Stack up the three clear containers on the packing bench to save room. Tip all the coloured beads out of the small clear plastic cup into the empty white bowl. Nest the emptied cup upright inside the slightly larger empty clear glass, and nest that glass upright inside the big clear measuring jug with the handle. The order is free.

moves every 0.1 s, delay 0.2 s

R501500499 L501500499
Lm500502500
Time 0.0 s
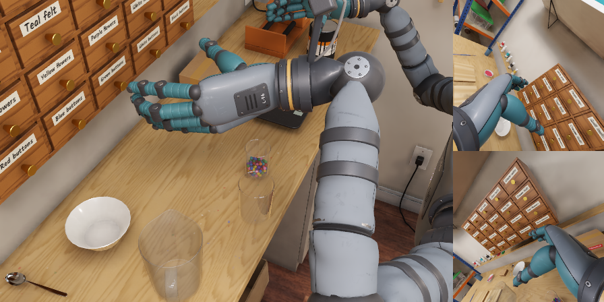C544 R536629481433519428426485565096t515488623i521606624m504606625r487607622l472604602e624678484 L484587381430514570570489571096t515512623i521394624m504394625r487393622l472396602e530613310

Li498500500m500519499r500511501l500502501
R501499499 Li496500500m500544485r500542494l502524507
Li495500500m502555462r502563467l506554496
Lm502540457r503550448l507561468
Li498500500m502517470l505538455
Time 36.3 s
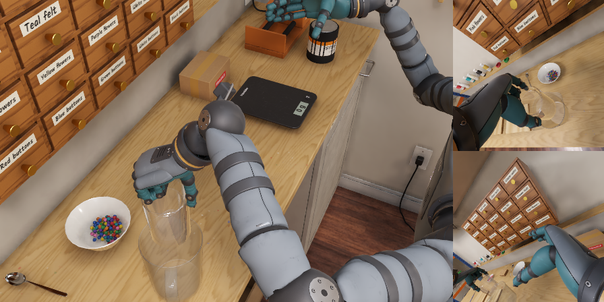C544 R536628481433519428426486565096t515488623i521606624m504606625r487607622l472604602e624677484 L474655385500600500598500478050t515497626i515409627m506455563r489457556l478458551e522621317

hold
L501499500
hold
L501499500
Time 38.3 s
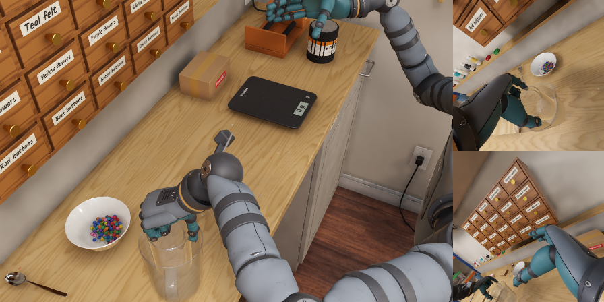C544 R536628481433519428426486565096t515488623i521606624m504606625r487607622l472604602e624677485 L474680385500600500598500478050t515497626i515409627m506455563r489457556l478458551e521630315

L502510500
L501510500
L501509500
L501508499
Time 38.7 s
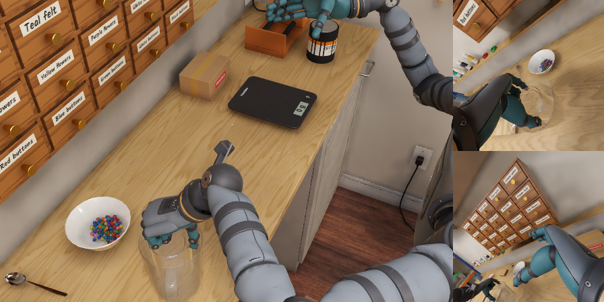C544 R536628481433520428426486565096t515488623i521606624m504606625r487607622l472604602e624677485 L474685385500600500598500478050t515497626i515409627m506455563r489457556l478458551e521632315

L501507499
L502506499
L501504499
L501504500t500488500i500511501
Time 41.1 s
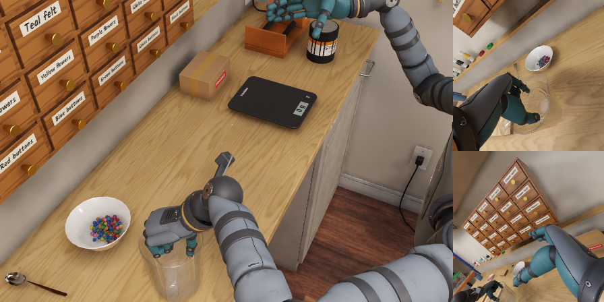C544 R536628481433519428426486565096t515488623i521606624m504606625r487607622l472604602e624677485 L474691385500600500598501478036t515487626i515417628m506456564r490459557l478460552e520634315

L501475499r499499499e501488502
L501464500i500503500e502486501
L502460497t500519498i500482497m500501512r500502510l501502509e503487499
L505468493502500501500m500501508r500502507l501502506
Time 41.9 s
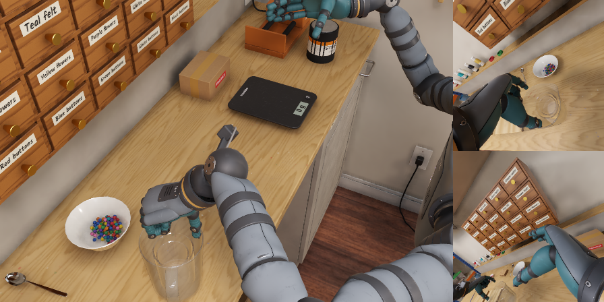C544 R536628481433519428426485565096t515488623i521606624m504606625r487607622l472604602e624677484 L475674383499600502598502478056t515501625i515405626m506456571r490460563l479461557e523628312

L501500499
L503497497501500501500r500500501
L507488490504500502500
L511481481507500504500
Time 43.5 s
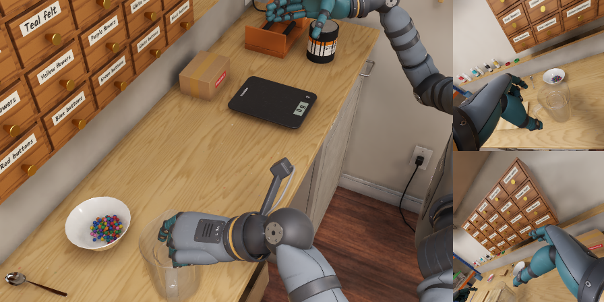C544 R536628481433519428426486565096t515488623i521606624m504606625r487607622l472604602e624677484 L486661365481594529595524482058t515503625i515404625m506457575r490460566l478461559e545640287

hold
hold
hold
hold
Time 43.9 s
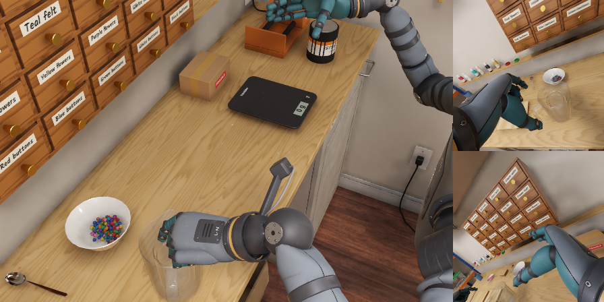C544 R536628481433519428426486565096t515488623i521606624m504606625r487607622l472604602e624677484 L486662365482594528595524482058t515503625i515404625m506457575r490460566l478461559e545640287

hold
hold
hold
hold
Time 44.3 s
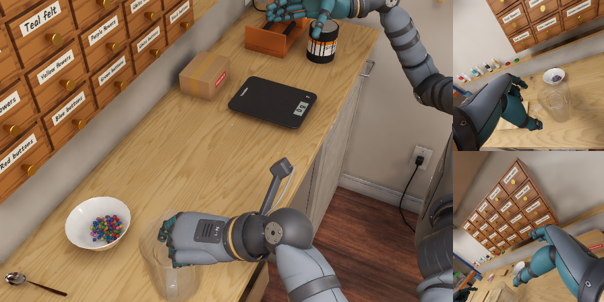C544 R536628481433519428426486565096t515488623i521606624m504606625r487607622l472604602e624677484 L486662365482594528595524482058t515503625i515404625m506457575r490460566l478461559e545640287

done
